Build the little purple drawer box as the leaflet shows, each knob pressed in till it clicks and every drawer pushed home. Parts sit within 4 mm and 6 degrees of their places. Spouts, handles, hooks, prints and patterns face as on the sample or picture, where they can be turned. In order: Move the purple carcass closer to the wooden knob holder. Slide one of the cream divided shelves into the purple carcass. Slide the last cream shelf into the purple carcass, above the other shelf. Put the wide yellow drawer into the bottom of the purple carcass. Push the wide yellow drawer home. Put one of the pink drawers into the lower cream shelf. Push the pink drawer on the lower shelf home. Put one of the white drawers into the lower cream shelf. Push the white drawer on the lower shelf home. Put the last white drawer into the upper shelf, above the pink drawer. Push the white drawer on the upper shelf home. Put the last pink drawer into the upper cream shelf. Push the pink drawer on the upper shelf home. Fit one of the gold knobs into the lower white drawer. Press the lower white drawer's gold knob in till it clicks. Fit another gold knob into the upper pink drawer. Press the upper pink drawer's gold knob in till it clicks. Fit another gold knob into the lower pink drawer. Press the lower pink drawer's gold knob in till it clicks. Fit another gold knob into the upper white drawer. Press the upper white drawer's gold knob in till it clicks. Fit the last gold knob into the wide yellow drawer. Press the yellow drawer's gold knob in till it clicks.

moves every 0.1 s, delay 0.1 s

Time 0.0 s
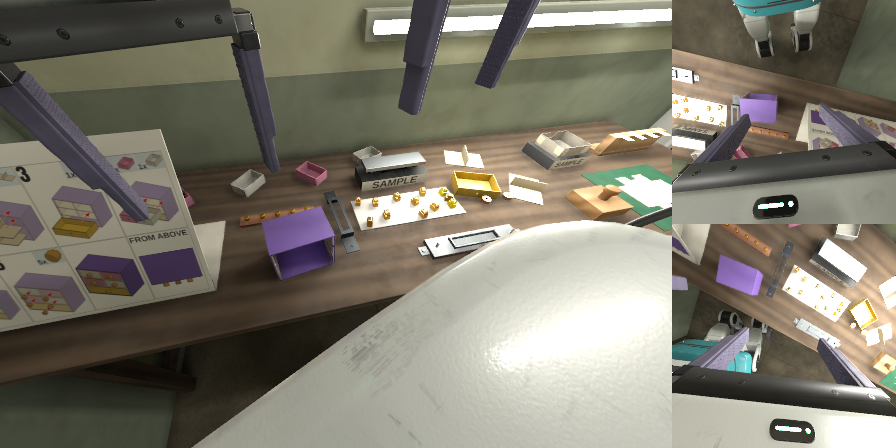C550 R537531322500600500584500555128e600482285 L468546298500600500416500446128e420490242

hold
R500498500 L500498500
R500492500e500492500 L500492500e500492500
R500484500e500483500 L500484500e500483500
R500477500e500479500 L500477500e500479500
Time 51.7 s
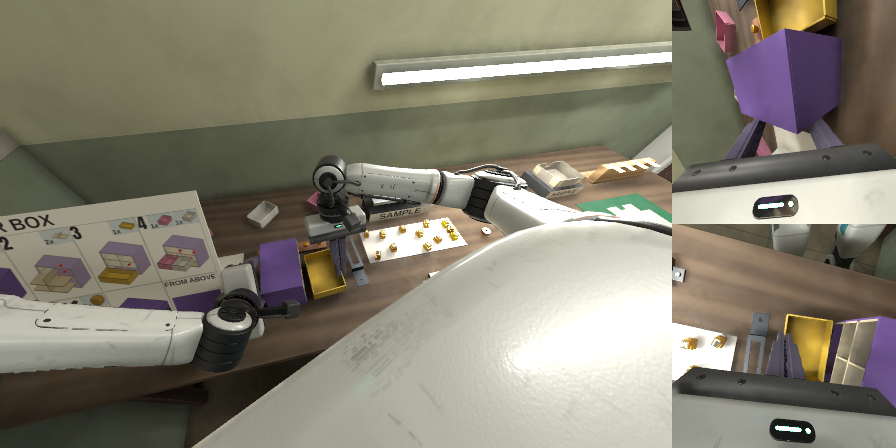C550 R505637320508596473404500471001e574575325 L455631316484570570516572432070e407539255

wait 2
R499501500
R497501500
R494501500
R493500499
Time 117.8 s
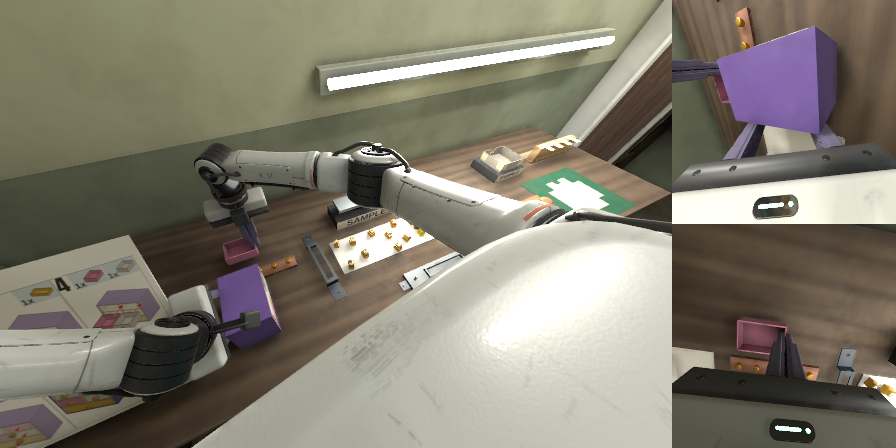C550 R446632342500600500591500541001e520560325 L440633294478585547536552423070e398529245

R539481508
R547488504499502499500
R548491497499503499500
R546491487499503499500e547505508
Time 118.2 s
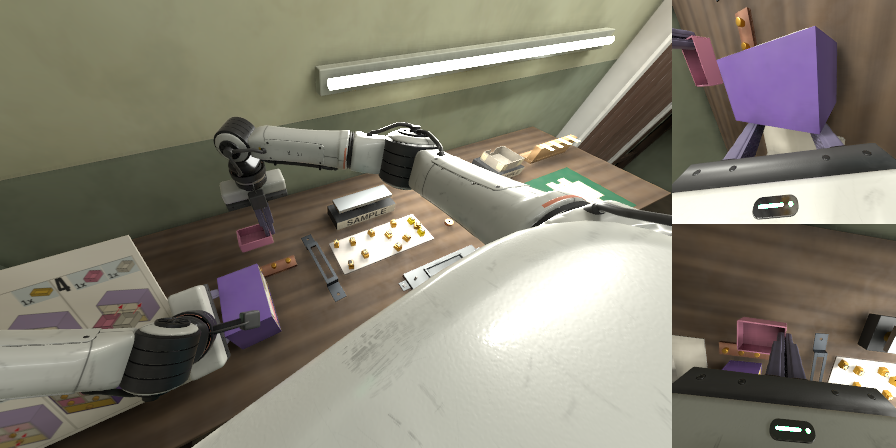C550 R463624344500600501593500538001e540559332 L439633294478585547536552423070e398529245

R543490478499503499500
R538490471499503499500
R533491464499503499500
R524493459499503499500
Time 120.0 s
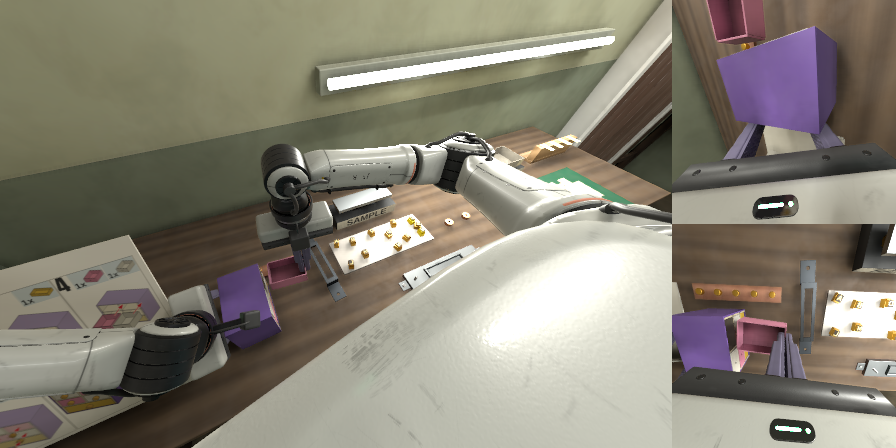C550 R483621315500600500595500530001e555563333 L439633294478585547536552423070e398529245

R494500497
R495500497
R495500497
R496501496
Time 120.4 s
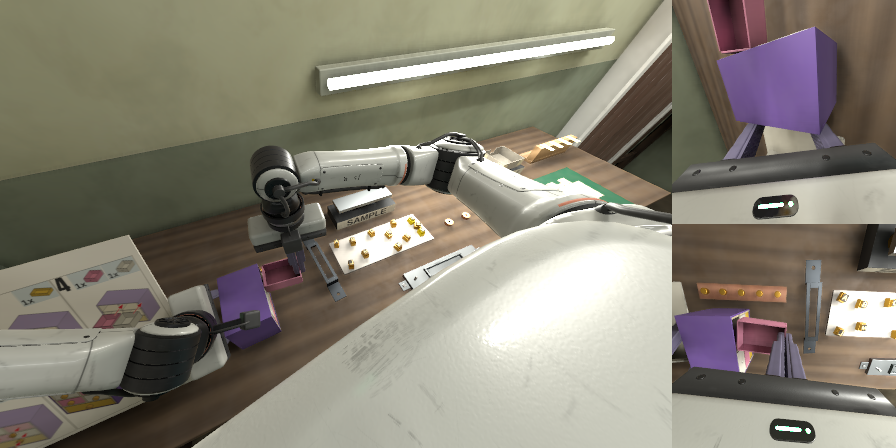C550 R481621314501600500595499530001e552563332 L439633294478585547536552423070e398529245

R497501495 L501501500
R497500494
R495500495
R493500497500498500500 L500501501
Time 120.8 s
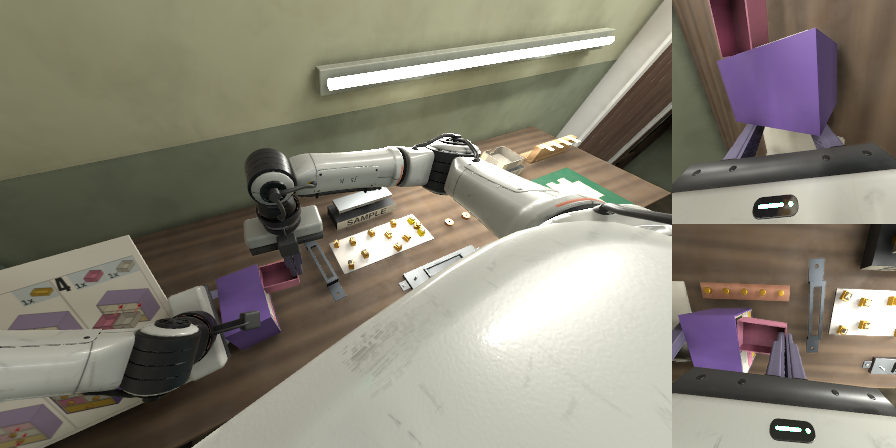C550 R479621312501600501596499529001e550564332 L440633294478585547536552423070e398529245

R492501499500496500500
R491501501500494501500 L500501501
R492500502500494501500
R495500502500496500500 L501501500
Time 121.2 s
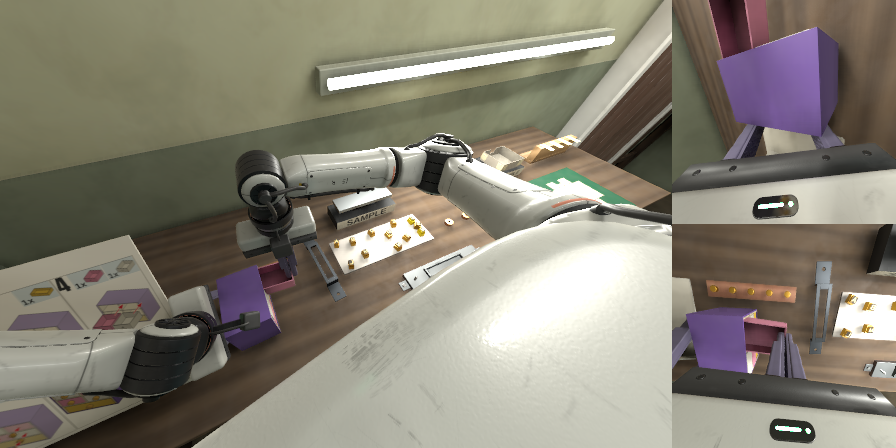C550 R476621312500600501594499535001e547563332 L439634294478585547536552423070e398529245

R497500501 L501501500
hold
hold
R496500501500498500500
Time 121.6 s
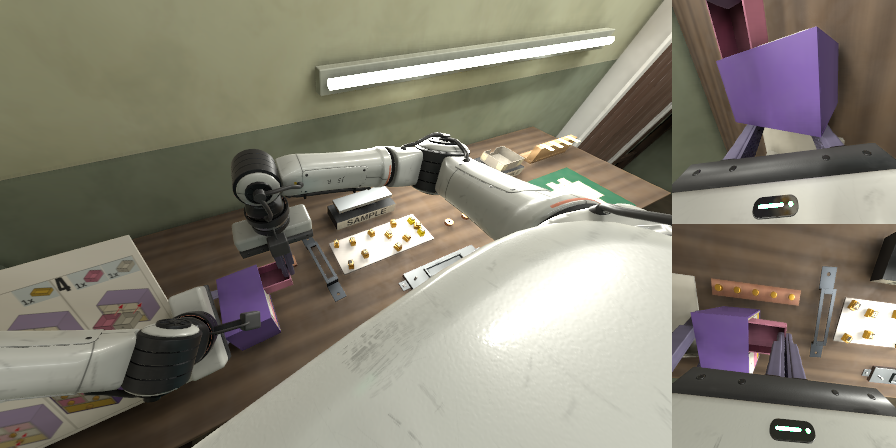C550 R475621313501600501593499537001e547563332 L439634294478585547536552423070e398530245

R492500501500496500500 L500501500
R487501497500496500500
R483501494
R484500494 L501501500
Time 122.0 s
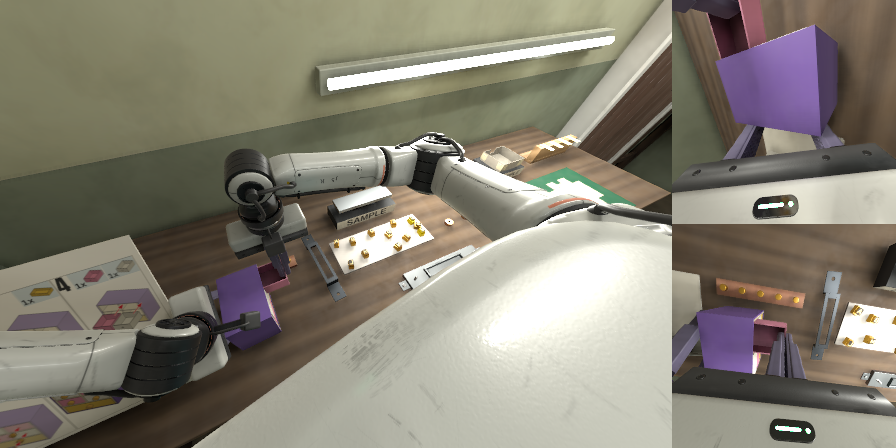C550 R471621312501600501591499542001e541563331 L439634294478585547536552423070e398530245

R489500495500500501511
R494501497
hold
hold
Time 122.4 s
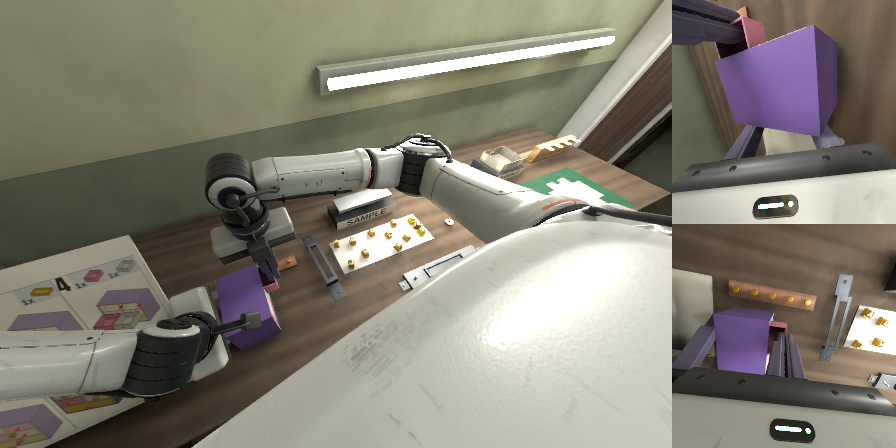C550 R467621310500600501591500542012e538563331 L440634294478585547536552423070e398530246

hold
L499500500
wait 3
R500496500
R501491501
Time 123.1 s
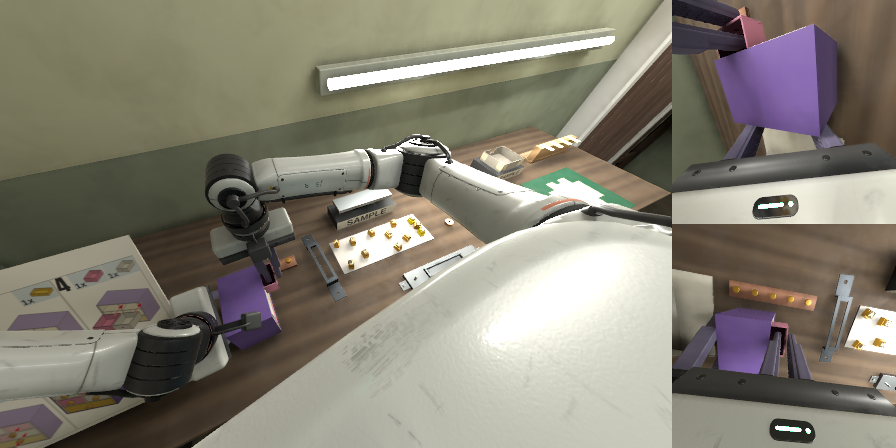C550 R467621310500600501591500542012e538563331 L440634294478585547536552422070e398530245

R503487502499500502500
R506486503497500506500
R510491505495500511500
R514499506493500513500
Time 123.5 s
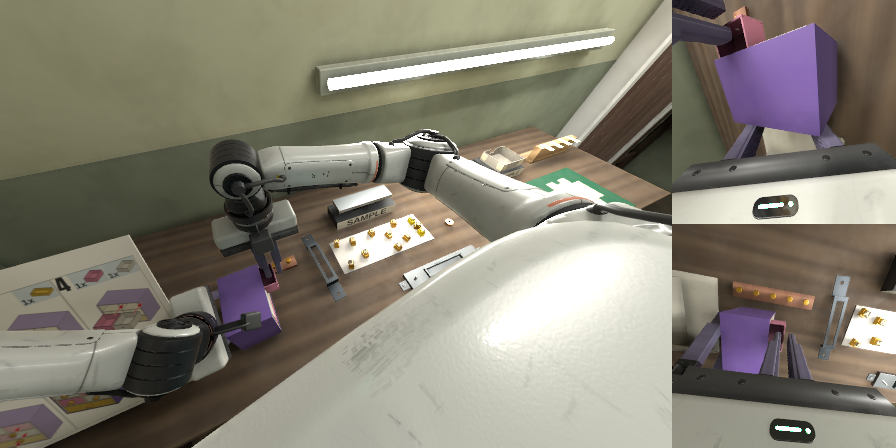C550 R469616311493600498590507542012e548562332 L440634294478585547536552423070e398530245

R513507505494500512500
R508512504496500510500
R498513500497500506500
R489512495
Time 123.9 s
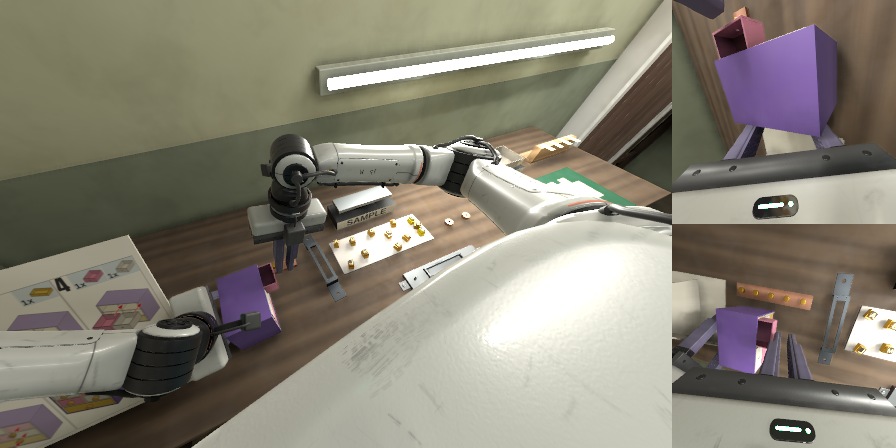C550 R473619313477597490588525541012e562566331 L440634294478585547536552423070e398530245

R483507491
R481503491
R483501492
R487501494
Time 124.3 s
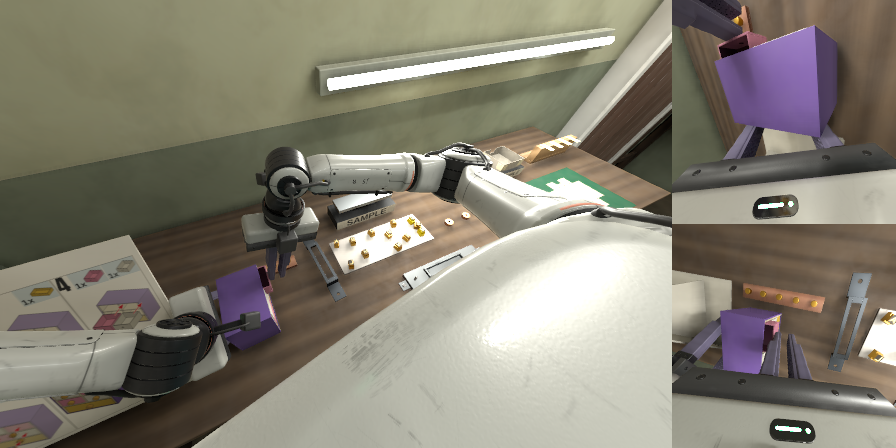C550 R466622310476597489588526541012e555568331 L439634294478585547536552423070e398530245

R491501496
R493501496
hold
R495501497
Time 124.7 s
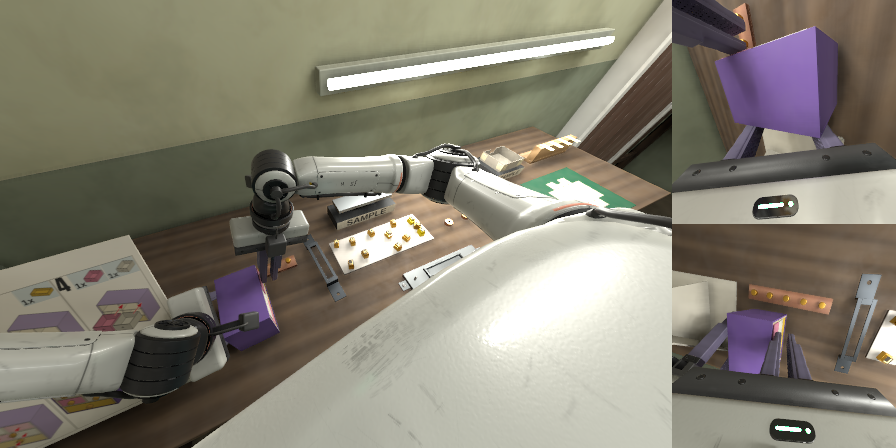C550 R464621309477597490588525541011e552568331 L439634294477585547537552423070e397530245

hold
hold
R501499500
R506497504499500501500
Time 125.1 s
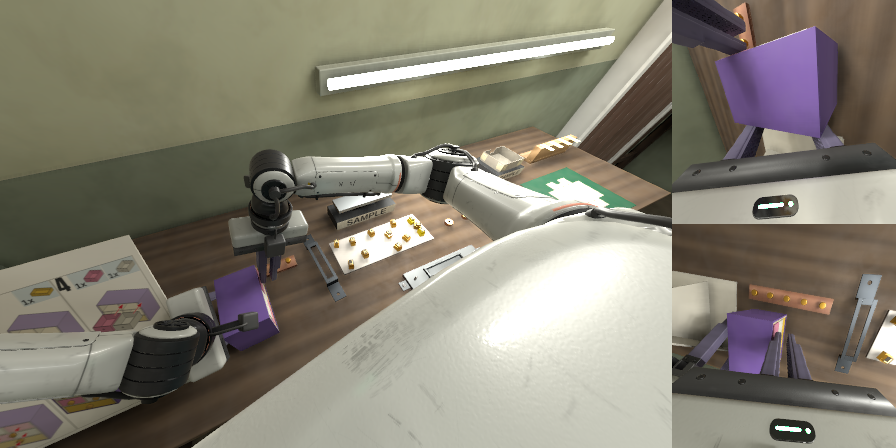C550 R464621309477597489588526541012e553568331 L439634294478585547537552423070e398530245

R510495514496506500500
R510494523492513499500
R498499530488521498500
R485505532484527497519 L500499500
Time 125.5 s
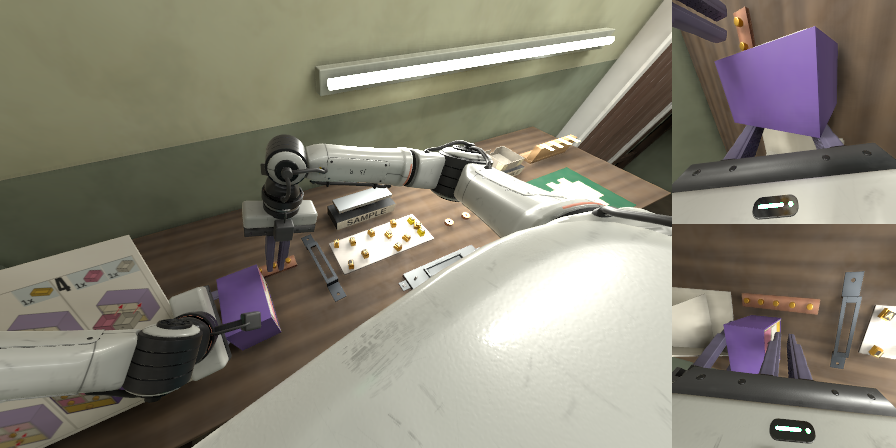C550 R466620318475595483594528520012e557567331 L440634294478585547536552423070e398530245

R475507525482528496500 L500498500
R469508515482528495500
R465507499483528493500 L500499500
R465507485483527492500 L499499500
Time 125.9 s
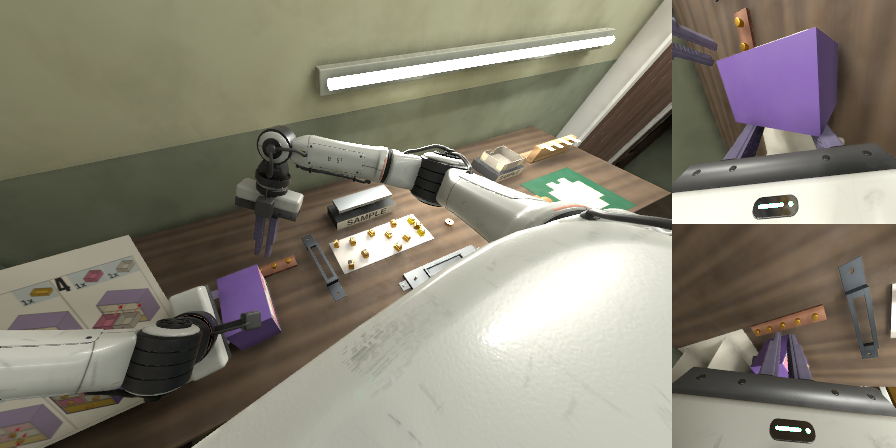C550 R453623325472590468594518471029e545569329 L440634294478585547536552423070e398529245

R467510478483525492500
R471514479485522493500 L500499500
R482515488492513496500
R495513496498504499500
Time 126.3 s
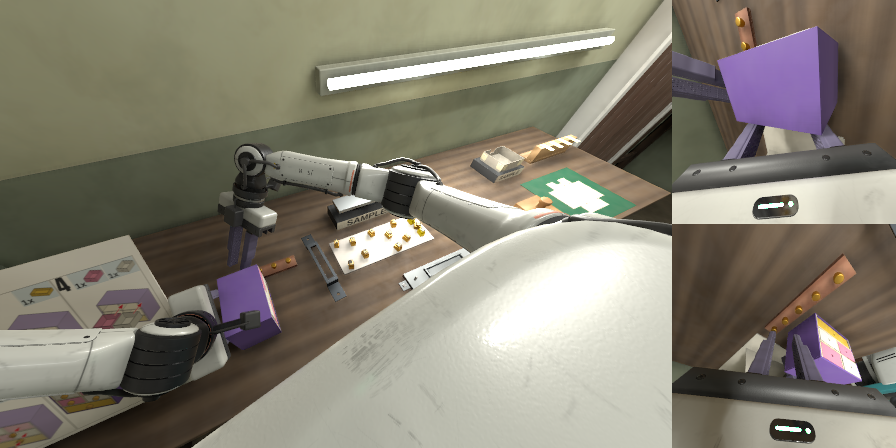C550 R442629317470586458581499442031e534573325 L440633294478585547536552423070e398529245

R500508500
hold
hold
hold
hold
